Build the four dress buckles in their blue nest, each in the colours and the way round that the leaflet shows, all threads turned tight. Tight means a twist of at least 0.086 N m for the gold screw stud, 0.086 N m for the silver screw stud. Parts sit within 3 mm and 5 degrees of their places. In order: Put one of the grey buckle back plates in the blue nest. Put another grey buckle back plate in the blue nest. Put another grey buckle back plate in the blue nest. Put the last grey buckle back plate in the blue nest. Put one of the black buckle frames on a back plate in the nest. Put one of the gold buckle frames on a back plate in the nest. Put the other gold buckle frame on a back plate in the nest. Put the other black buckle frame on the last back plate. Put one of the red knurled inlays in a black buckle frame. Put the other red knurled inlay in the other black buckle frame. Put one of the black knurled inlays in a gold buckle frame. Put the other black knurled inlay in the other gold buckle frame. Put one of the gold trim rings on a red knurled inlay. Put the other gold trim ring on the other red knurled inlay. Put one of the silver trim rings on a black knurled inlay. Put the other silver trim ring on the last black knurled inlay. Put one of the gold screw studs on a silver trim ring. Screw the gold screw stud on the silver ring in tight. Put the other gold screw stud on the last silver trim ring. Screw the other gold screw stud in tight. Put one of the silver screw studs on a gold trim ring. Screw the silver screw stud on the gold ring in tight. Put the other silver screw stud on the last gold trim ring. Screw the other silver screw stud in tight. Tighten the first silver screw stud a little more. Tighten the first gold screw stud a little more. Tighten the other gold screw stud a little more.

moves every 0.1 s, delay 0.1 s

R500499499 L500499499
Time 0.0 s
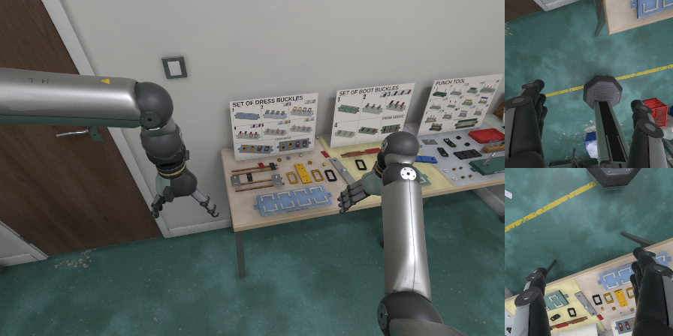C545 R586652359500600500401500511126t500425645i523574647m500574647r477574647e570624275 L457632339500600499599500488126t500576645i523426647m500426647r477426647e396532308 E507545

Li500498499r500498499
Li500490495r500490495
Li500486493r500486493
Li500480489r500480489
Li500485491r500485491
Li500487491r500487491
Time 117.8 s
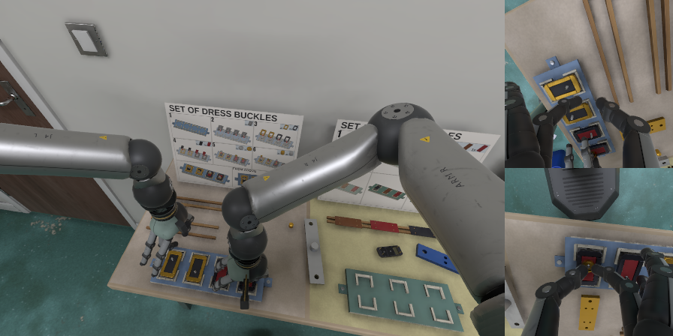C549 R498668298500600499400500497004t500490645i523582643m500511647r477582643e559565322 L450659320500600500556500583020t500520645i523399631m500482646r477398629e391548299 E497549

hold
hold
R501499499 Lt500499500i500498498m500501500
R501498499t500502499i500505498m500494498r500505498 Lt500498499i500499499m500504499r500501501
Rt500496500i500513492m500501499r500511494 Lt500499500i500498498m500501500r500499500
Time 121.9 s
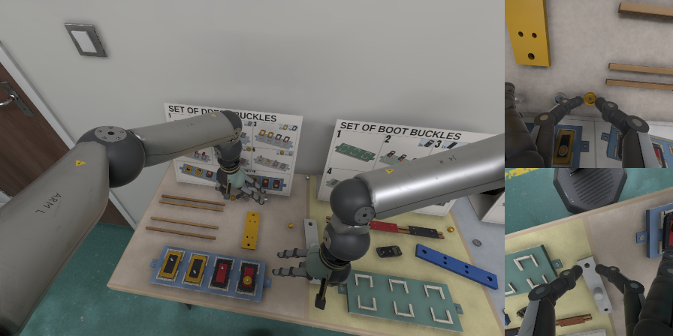C549 R541659295500600500405500532018t500481645i523603629m500517646r477602629e606557309 L484675367500600500401500514017t500518645i523398629m500483647r477398629e443570314 E497549

hold
Lt500498500m500502500
Lt500495500m500505500
Lm500505500
Lt500495500m500505500
Lt500495500m500505500
Lt500495500m500505500
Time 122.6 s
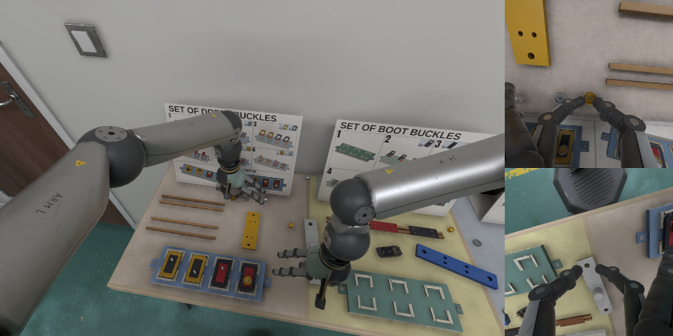C549 R541659295500600500405500532018t500481645i523603629m500517646r477602629e606557309 L484675367500600500401500514008t500514645i523398629m500488647r477398629e443570314 E497549

Lt500495500m500506500
Lt500499499m500502499
R499499499 Lt500496498i500501501m500507497r500502502
Lt500494497i500503503m500509495r500506505
Li500505504
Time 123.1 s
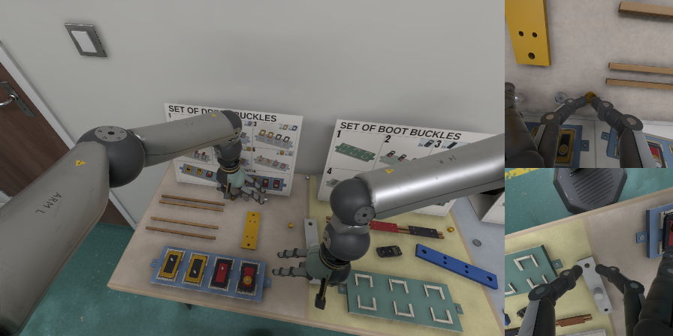C549 R541659295500600500405500532018t500481645i523603629m500517646r477602629e606557309 L484674368500600500401500514004t500512645i523398629m500490647r477399630e443570314 E497549

Li500506505r500506505
Li500506505r500506505
L499498498i500506505r500507505
R501499499 L499494498i500507505r500506504
R512499502 L499484499i500507504
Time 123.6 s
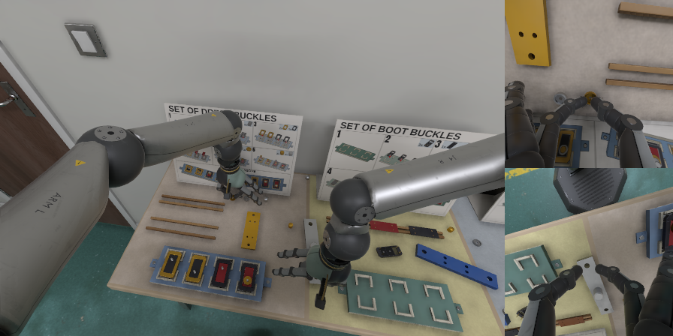C549 R541659295500600500405500532018t500481645i523603629m500517646r477602629e606557309 L484674367500600500401500514004t500512645i523406636m500490647r477409638e443570314 E497549

R527500506501500500500 L499475496500501500500i500507504r500504502
R544500509 L499467485500505500500i500507504r500504502e480478503
R556500511 L499466470500509500500r500504502e470470502
R561500512 L498478455500514500500i500504503r500505502e466477499
R562500513 L496493444499518500500e469489497
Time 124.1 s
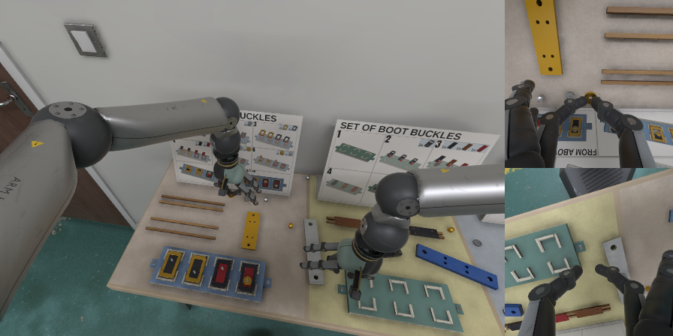C549 R562660300499600500405499532018t500481645i523603629m500517646r477602629e625555292 L483660359500600501403500523004t500512645i523416642m500490647r477415641e432560315 E497549

R562499514500500499500 L495500440499520500500e471497495
R562499515 L496501440499520500500e477498495
R563500514500502499500 L496502439499520500500e481500495
R564500514501505499500 L497500440499520500500i500499499e486500496
R563501513500512499500 L497501441499519500500e489500497
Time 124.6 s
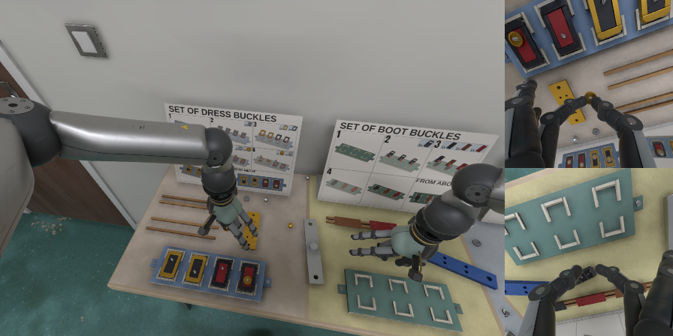C549 R596660309499600500406499535018t500481645i523603629m500517646r477602629e642555263 L482660327500600500418500557004t500512645i523417643m500490647r477418643e417557312 E497549

R562500514500519499500 L497501446500517500500
R563499515500527499500 L497503458500514500500i500501500
R563499514500534499500 L498504472499509500500
R563500514500537499500 L498503486499504500500
R562500513500537499500
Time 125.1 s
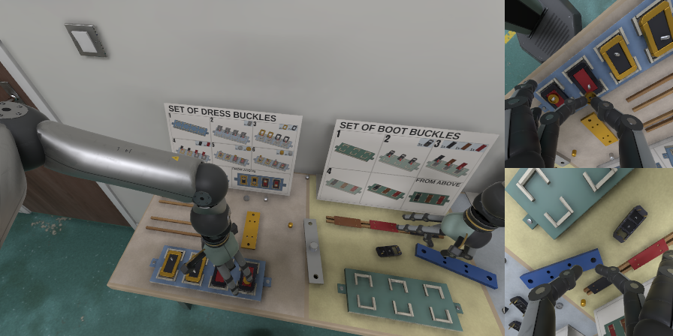C549 R630660317499600500432499573018t500481645i523603629m500517646r477602629e644555253 L481661305500600500435500576004t500512645i523418643m500490647r477418643e414558312 E497549

R562500513500538499500
R561499513501538499500
R560500513501537499500e494498527
R556502512500534499500
R541508509500524499500
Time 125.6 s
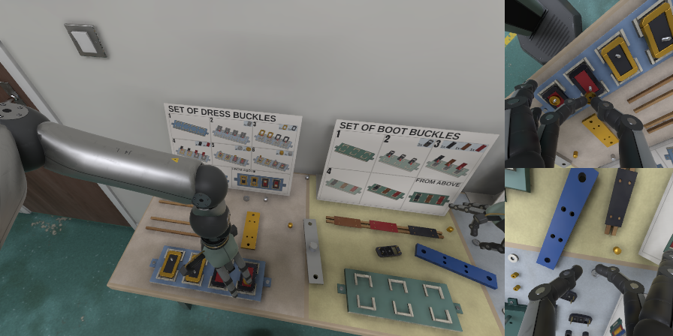C549 R664661325499600500496500600018t500481645i523603629m500517646r477602629e642555260 L480662305500600500435500576004t500512645i523418643m500490647r477418643e414559311 E497549

R522515503500513499500
R508510501501505499500
R501502499
hold
hold
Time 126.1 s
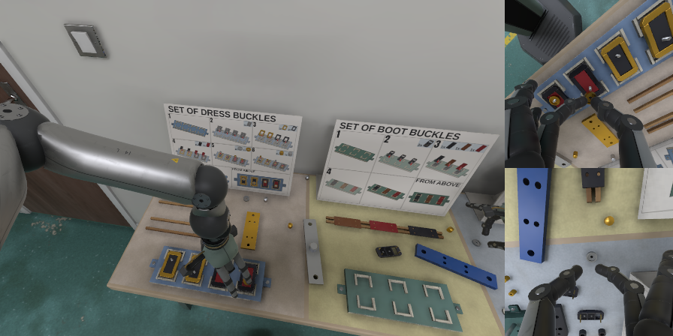C549 R673666327500600501514500599018t500481645i523603629m500517646r477602629e639558269 L480662305500600500435500576004t500512645i523418643m500490647r477418643e414558311 E497549

hold
hold
R498499499
R497498499 L500500499
R497498499
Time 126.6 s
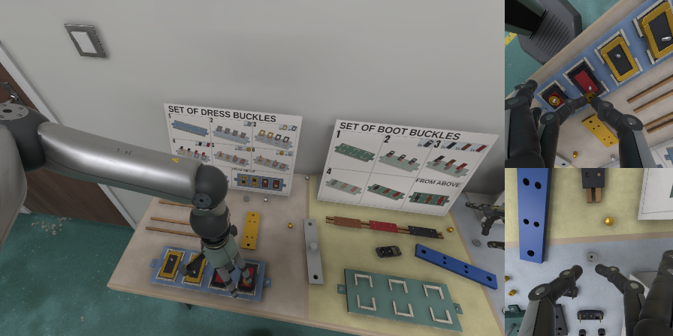C549 R672666327500600501514499599018t500481645i523603629m500517646r477602629e639558269 L480662305500600500435500576004t500512645i523418643m500490647r477418643e414558311 E497549

hold
hold
R500509503 L497506498
R501519506 L495512497
R500520504 L496513497
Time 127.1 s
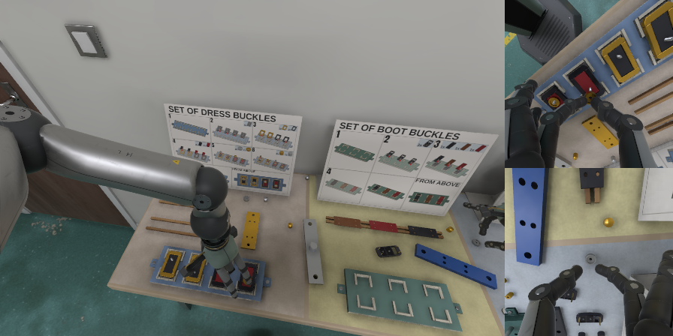C549 R672669329500600501514499599018t500481645i523603629m500517646r477602629e638559271 L480664305500600500435500576004t500512645i523418643m500490647r477418643e414559312 E497549

R499514501 L498510498500501500500
R499506499 L499507498
L499506498
L499504499
hold
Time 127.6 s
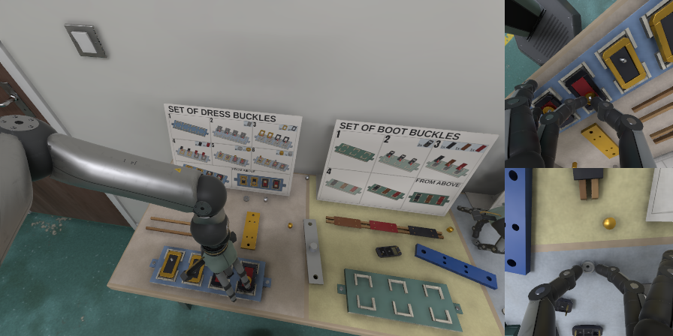C549 R672674329500600501514499599018t500481645i523603629m500517646r477602629e636562275 L479669304500600500435500576004t500512645i523418643m500490647r477418643e413563311 E497549

R499499499
hold
hold
hold
L499499498
R500497499
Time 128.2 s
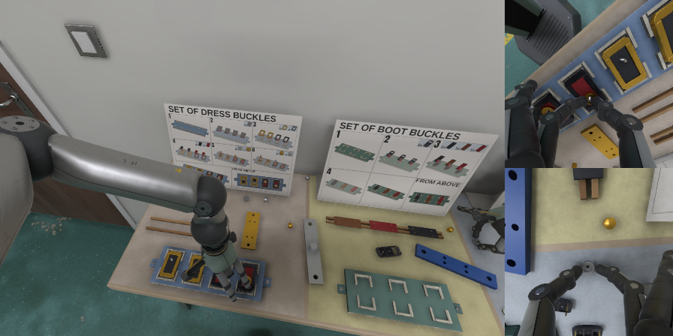C549 R673675329500600501514499599018t500481645i523603629m500517646r477602629e636562274 L479669304500600500435500576004t500512645i523418643m500490647r477418643e413563311 E497549

hold
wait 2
Rt500504500m500497500 Lt500495498i500498499m500508497r500498499
Rt500505500m500495500 Lt500500499i500490495m500502498r500492496
Rt500505500 Lt500505499i500486492m500495499r500483489
Rt500505500m500495500 Lt500507500i500484489m500493500r500485490
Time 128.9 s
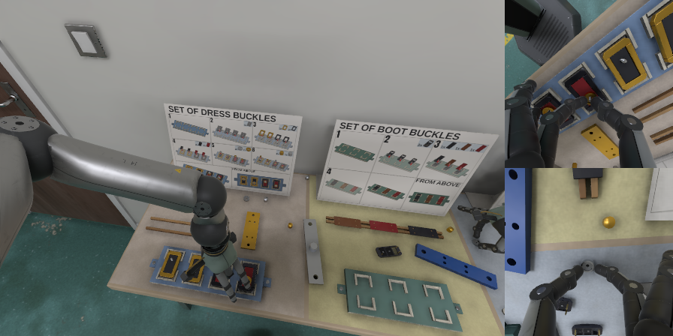C549 R673674329500600501514499599014t500484645i523603629m500515647r477602629e636562274 L479669304500600500435500576004t500512645i523415642m500490647r477416642e413563311 E497549

Rt500505500m500495500 Lm500492501r500489492
Rt500505500m500495500 Li500492493m500496501r500494496
R499499498t500505500m500495500 Li500496496r500496497
Rt500505500m500500499 Lr500498498
Rt500502499m500495498r500500501 Lr500499499
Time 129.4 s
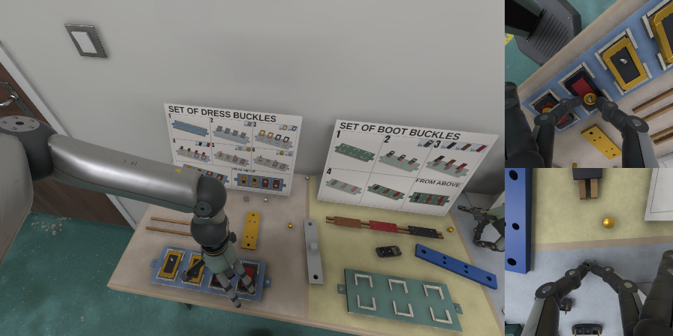C549 R673674329500600501514499599003t500489645i523603629m500510647r477602629e636562274 L479669304500600500435500576017t500518645i523398630m500483647r477398630e414563311 E497549

Rt500505497i500497503m500490495r500496504 Lr500497497
Ri500494505m500489496r500494505
Ri500494505r500492506
R499498498i500494505r500494505
R499496498i500494505r500493505
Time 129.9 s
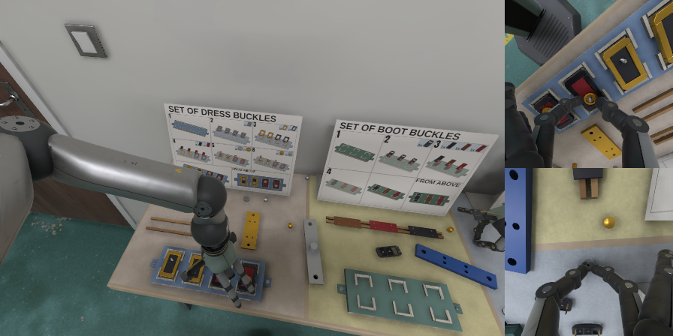C549 R673674329500600501514499599003t500490645i523598633m500511647r477597634e636562274 L479669304500600500435500576018t500519645i523398629m500483647r477400631e414563311 E497549

R499488499i500494505r500493504 L498493499500499500500
R498476499i500496503r500496503 L496482501500498500500
R488469493500498500500r500495503 L485477508500494500500
R472468483500493500500 L466482518500487500500
R458475473500488500500r500498501 L453489526500482500500e457488482
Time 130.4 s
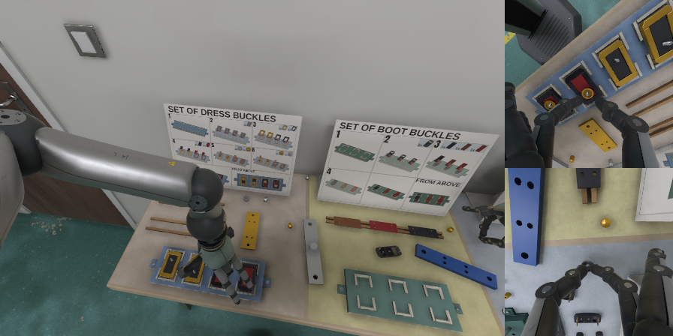C549 R671666328500600501513499599003t500489645i523591639m500510647r477589640e639558269 L477663306500600500432500573018t500519645i523398629m500483647r477400631e410559310 E497549

R448487468500485500500r500498501 L448494530501480499500e459489479
R444496465500484500500 L446498531500479500500
R444500465499484501500 L446499531500479500500
R444500467499484501500 L448499531500480500500
R442500469500484501500r500498501e500504478 L448498531500479500500
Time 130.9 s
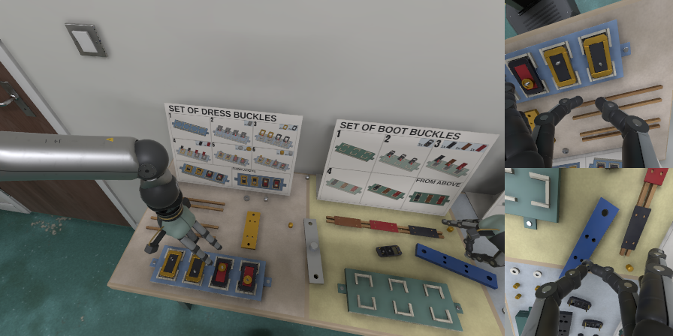C549 R646659312501600501486499599003t500489645i523591639m500510647r477585642e646556244 L450660322500600500410500544018t500519645i523398629m500483647r477400631e388554298 E497549

R439500472500484501500e500504485 L447498531500479500500
R437499478500484501500e499503501 L447498530501479500500
R437499484499484500500 L448499530501480500500
R435500489499483500500 L448499530500480501500
R435500492500484501500 L457499525500483501500
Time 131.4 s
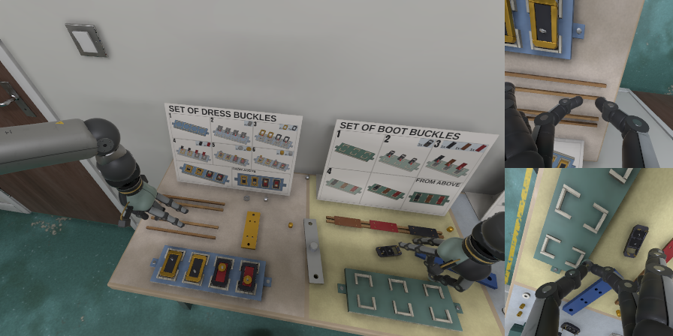C549 R613660299501600501457500590003t500489645i523591639m500510647r477584643e646557241 L422659340501600500400501506018t500519645i523398629m500483647r477400631e378554289 E497549

R435500492500484501500 L468499518500487500500e501497500
R436499491500484501500 L482499510501493500500e501498501
R435499491500484501500e479498569 L492498504
R435499492500484501500e466499576
R435499493500484501500e456500579 L500499499500500500500
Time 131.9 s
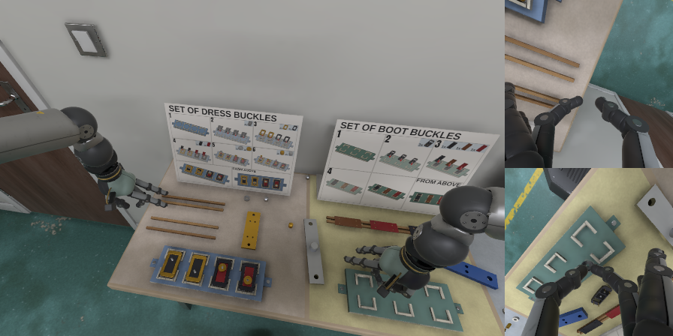C549 R579660294500600501432500573003t500489645i523591639m500510647r477583643e640555269 L407659348500600500401500486018t500519645i523398629m500483647r477400631e378553288 E497549

R435500492499485501500e445504576 Le503501503
R436499492499484500500
R434499491500484501500
R435500491500484501500
R435499492500484500500
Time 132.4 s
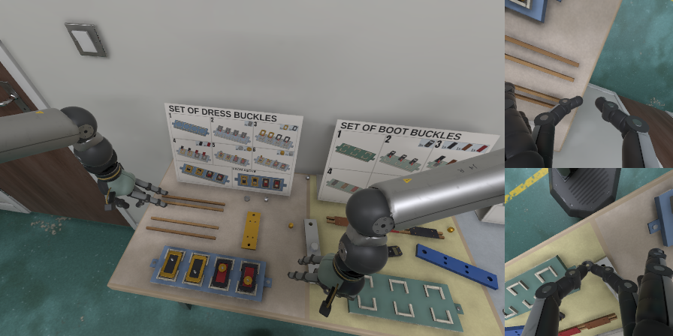C549 R544660290500600500413500550003t500489645i523591639m500510647r477583643e608558308 L408659348500600500401500486018t500519645i523398629m500483647r477400631e378553288 E497549

R435499492500484500500e419503531
R436499493500484501500e421489522
R437500496500483501500e425488512
R437500501500483501500e434494504
R438499508500483501500e447501499
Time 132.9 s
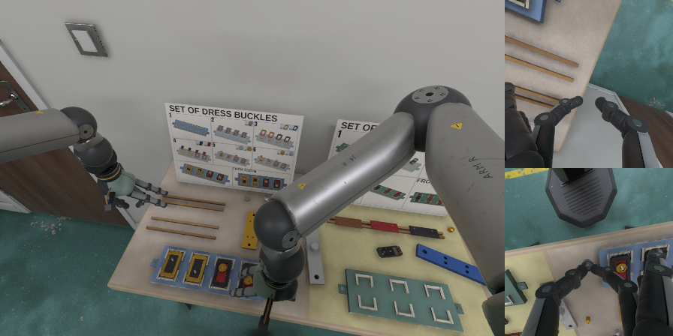C549 R509660287500600500402500521003t500489645i523591639m500510647r477583643e564557323 L408659348500600500401500486018t500519645i523398629m500483647r477400631e378553288 E497549

R440499517501483501500e454501496
R442500524501484501500e457496494
R444499527500485501500
R445500528500484500500
R453500524501486500500e464505489
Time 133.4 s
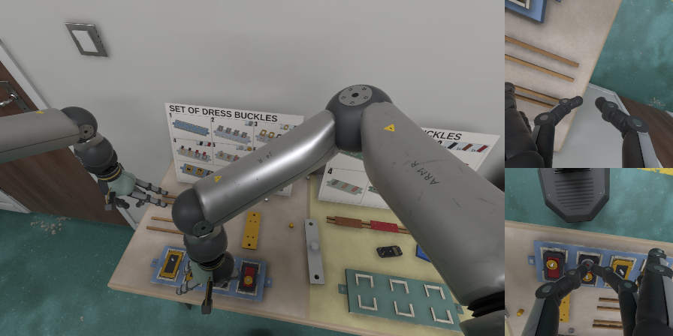C549 R476660296500600500400500491003t500489645i523591639m500510647r477583643e538556320 L408659348500600500401500486018t500519645i523398629m500483647r477400631e379553288 E497549

R467502517501490501500e475506491
R481502510
R493500505501498501500
R500500500
hold
